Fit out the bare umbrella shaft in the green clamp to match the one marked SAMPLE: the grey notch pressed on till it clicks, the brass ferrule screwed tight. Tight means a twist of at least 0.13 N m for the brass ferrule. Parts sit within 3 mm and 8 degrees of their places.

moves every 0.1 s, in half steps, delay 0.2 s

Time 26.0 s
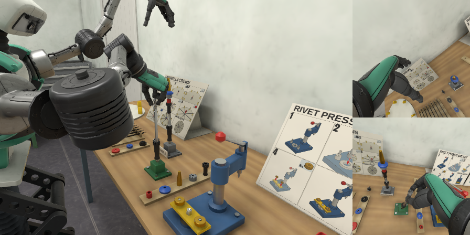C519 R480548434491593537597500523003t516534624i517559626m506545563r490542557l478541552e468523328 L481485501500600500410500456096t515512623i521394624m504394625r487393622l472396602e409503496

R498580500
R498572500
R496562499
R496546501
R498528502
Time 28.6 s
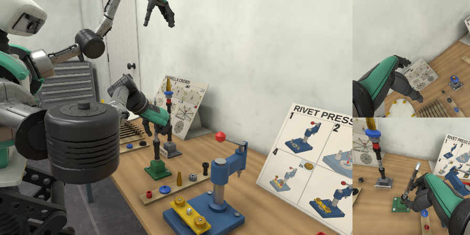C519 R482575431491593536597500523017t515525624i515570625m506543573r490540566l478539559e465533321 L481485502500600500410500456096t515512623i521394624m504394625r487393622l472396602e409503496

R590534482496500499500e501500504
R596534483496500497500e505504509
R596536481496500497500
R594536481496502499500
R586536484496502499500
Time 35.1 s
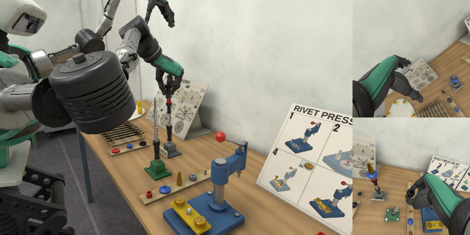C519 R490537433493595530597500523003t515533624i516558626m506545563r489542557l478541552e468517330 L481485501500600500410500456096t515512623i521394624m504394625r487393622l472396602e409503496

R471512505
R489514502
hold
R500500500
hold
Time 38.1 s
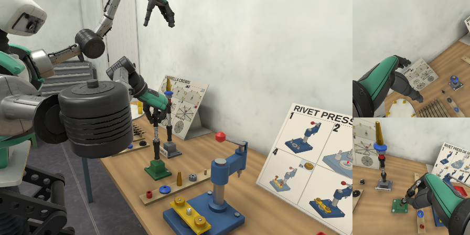C519 R480564434493595530597500523003t516534624i516559626m506545563r489542557l478541552e469527329 L481485501500600500410500456096t515512623i521394624m504394625r487393622l472396602e409503497

Rt500498500i500502500
Rt500498500i499502500
Rt500495500i499506500m500500502r500499501l500499501
Rt500493500i499508499m500501504r500499504l500499504
Rm500500505l500499503
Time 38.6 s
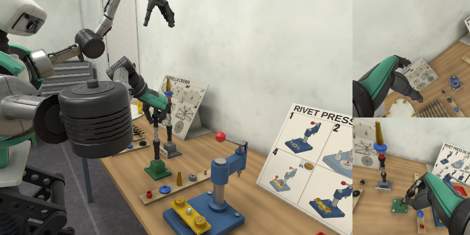C519 R480564434493595530597500523007t515531624i516562626m506545563r489542557l478541552e469527329 L481485501500600500410500456096t515512623i521394624m504394625r487393622l472396602e409503497

Ri500503500m500498507l501498503
Rm500498505r501498504l501498503
Rm500499504l501499503
R501498496r500499503
R503498482m500500502r500500502l500500501
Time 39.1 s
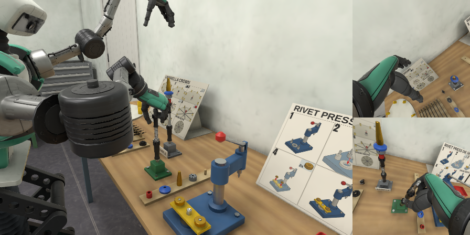C519 R480564434493595530597500523017t515525624i515570625m507544571r490540562l478539556e469527329 L481485501500600500410500456096t515512623i521394624m504394625r487393622l472396602e409503497

R506500464l500500501
R504512452500494500500r500501501
R501526445498486500500r500501501l500501501
R496548435498476500500
R494566424498468500500
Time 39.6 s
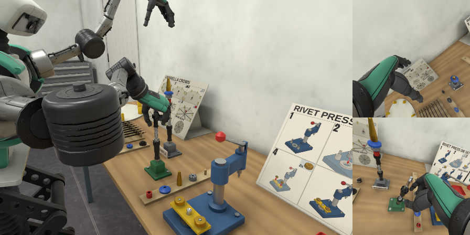C519 R482565428492595530597500524017t515524624i515569626m507543574r490540565l478538559e465527322 L481485502500600500410500456096t515512623i521394624m504394625r487393622l472396602e409503497

R493574420498464500500
R493574420498464500500
R493576420498464498500
R494574424498466498500
R494564440498472500500
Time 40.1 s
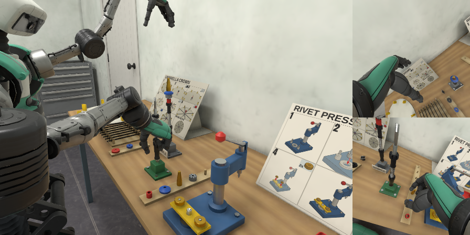C519 R481582408486596524587500550017t515524624i515569626m507543574r490540566l478539559e448529301 L481485501500600500410500456096t515512623i521394624m504394625r487393622l472396602e409503497

R495554459498478500500
R493548479
R493540491
R494524499500498500500
hold
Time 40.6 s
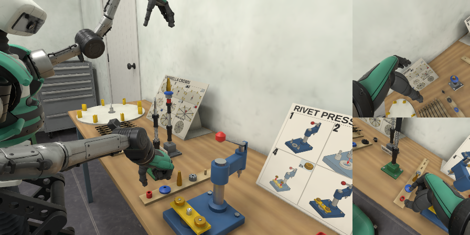C519 R480598394482597519573500568017t515524624i515569626m507543574r490540566l478539559e438528294 L481485501500600500410500456096t515512623i521394624m504394625r487393622l472396602e409503497

hold
hold
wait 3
R497514504
R495528507
R492536509 L500500500
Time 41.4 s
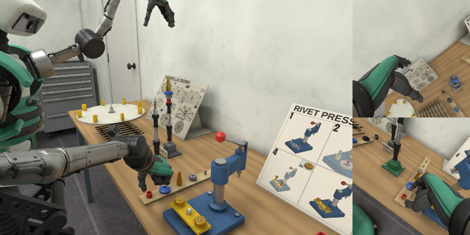C519 R479602394482597519573500569017t515524624i515569626m507543574r490540566l478539559e438529294 L481485501500600500410500456096t515512623i521394624m504394625r487393622l472396602e409503497

R492534509
R495524505
R497514504
hold
R498502500
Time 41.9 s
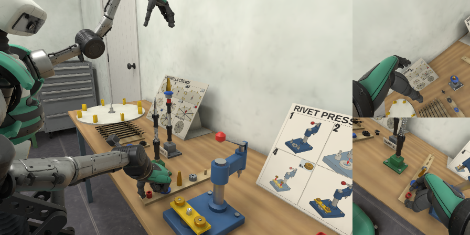C519 R477609396482597519573500569017t515524624i515569626m507543574r490540566l478539559e441531296 L481485501500600500410500456096t515512623i521394624m504394625r487393622l472396602e409503497

hold
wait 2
Rt500504500i500495500
hold
Rt500504500i500494500
Rt500503500i500494500
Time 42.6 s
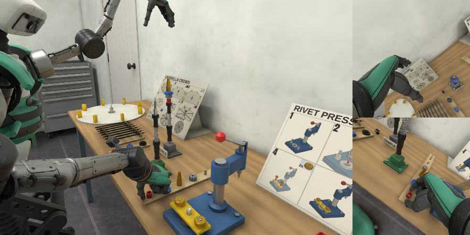C519 R477610396482597519573500569016t515525624i515568626m507543574r490540566l478539559e442532296 L481485501500600500410500456096t515512623i521394624m504394625r487393622l472396602e409503497

Rt499503500i500494500
Rt499503501i500494500
Rt500503500i500499499
Rt501501500i501496499
Rt501505498i502492497m500500499r500500499l501500499
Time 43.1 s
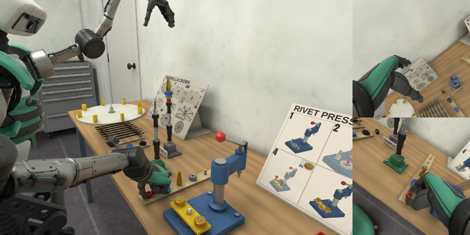C519 R477610396482597519573500569007t515530624i515561626m507543574r490540566l478539559e442531296 L481485501500600500410500456096t515512623i521394624m504394625r487393622l472396602e409503497

Rt501507498i502489497m500500497r500500497l501500497
Rt500507498
Rt500507498m500500497r500500497l501500497
Rm500500497r500500497
Rm500500497l500500498
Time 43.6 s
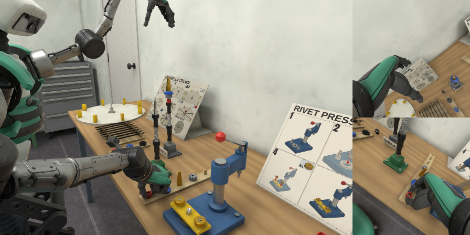C519 R477610396482597519573500569005t515531624i516559626m507544572r490540563l479539557e442532296 L481485502500600500410500456096t515512623i521394624m504394625r487393622l472396602e409503497

Rm500500497r500500497l500500498
R500490500
R500476500m500500497r499501497l500501498
R499452504
R500428510
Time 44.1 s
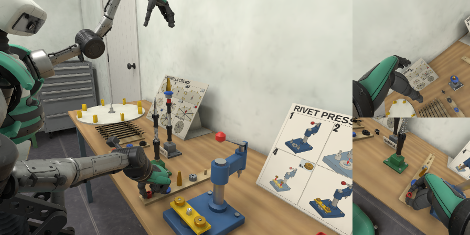C519 R477610396482597519573500569005t515531624i516559626m507544567r491540559l479539554e442531296 L481485501500600500410500456096t515512623i521394624m504394625r487393622l472396602e409503497

R502412523t501508498i501492498m500501498r500501499l500501499
R504404535
R505400543
R505398545
R505398543e538488526
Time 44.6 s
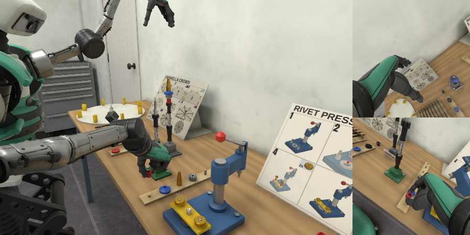C519 R478591401482597519573500569006t515531624i516559626m507545564r490541557l478541552e441529296 L481485501500600500410500456096t515512623i521394624m504394625r487393622l472396602e409503497

R505400543e542484531
R507398544498500500500e548480540
R505400545
R507398546
R505400543
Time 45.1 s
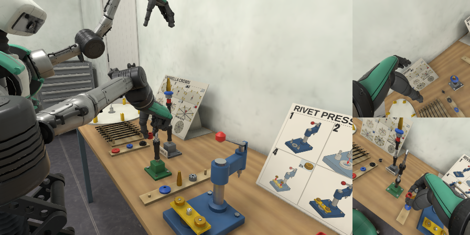C519 R479564412482597519573500569006t515531624i516559626m507545564r490542557l478541552e451526303 L481485501500600500410500456096t515512623i521394624m504394625r487393622l472396602e409503497

R505408545
R506424552
R507448558
R506476560e531480556
R506500550e522486542
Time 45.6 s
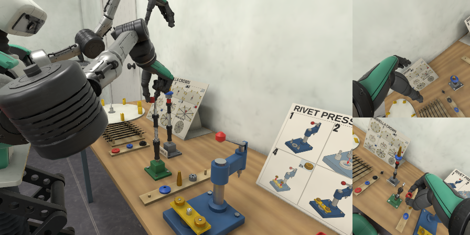C519 R479541423482597519573500569006t515531624i516559626m507545564r490542557l478541552e462519317 L481485501500600500410500456096t515512623i521394624m504394625r487393622l472396602e409503496

R503512531
R500514512
hold
hold
hold
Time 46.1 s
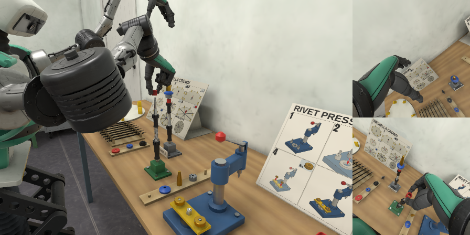C519 R480539435482597518573501569006t515531624i516559626m507545564r490542557l478541552e467517327 L481485502500600500410500456096t515512623i521394624m504394625r487393622l472396602e409503496

Rt502508498r500501499
hold
hold
hold
R502506500
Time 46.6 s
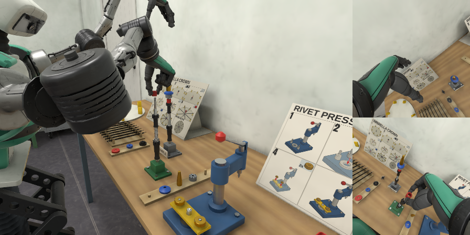C519 R480539435482597519573500569006t516530624i516559626m507545564r490542556l478541552e467517327 L481485501500600500410500456096t515512623i521394624m504394625r487393622l472396602e409503496

R502512498
R502520498
R500524500
R500532500
R498538500
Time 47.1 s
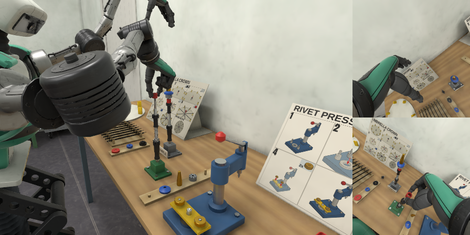C519 R481541435482597519573500569006t517530624i516559626m507545564r490542556l478541552e467518326 L481485501500600500410500456096t515512623i521394624m504394625r487393622l472396602e409503496

R498542500
R498542500
R500536500
R498526500
R498514500
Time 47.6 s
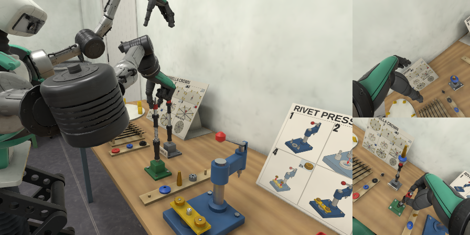C519 R481551435482597519573500569006t516530624i516559626m507545564r490542556l478541552e467521325 L481485501500600500410500456096t515512623i521394624m504394625r487393622l472396602e409503496

hold
hold
hold
Rt500504499i500496499
Rt500499500i500499500
Ri500501500
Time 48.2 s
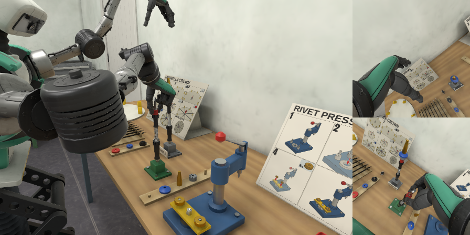C519 R481555435482597519573500569006t516531624i516559626m507545564r490542556l478541552e467523325 L481485501500600500410500456096t515512623i521394624m504394625r487393622l472396602e409503496

Rt500498500i500501500
Rt500498500i500502500
Rt500497500i500503500
Rt500492500i500511499m500500502r500499502l500499502
Rt499490500i499513499m500501504r500498506l501497503
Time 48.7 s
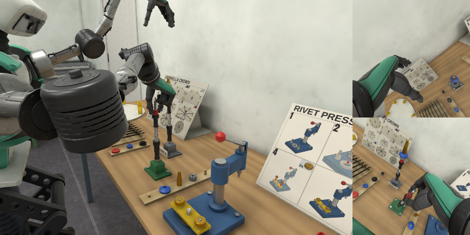C519 R481555435482597519573500569009t516528624i516561626m507545564r490542556l478541552e467523325 L481485501500600500410500456096t515512623i521394624m504394625r487393622l472396602e409503496

Rt499494500m500500505l501498505
Rt499499500i499504500m499500506
Rt500501500m499499505r500500502
Rm500499504r500500502l500500502
Rm500500502r500500502
